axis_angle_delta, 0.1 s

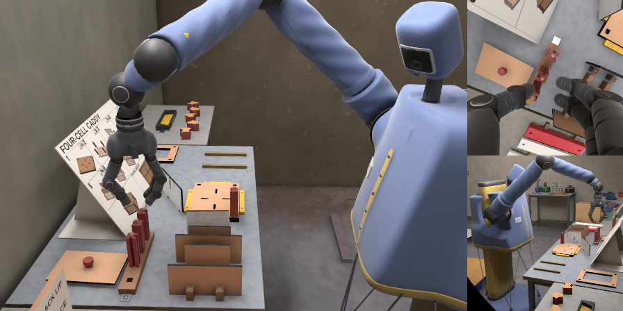R 742 202 180, 1 1 -100, -87 -48 -1, 32, tips 0 -28 176, 15 26 178, -15 26 178. Base. Camera 392 976 671, 13 -90 -42, -99 -15 1

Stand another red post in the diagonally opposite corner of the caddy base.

position: -0.1 1.0 -0.5; rotation: 0.00 0.02 -1.00 6.6; gripper: 3.1; thumb: 0.0 0.0 0.0; index: 0.0 0.0 0.0; middle: 0.0 0.0 0.0
base: 0.0 0.0 0.0
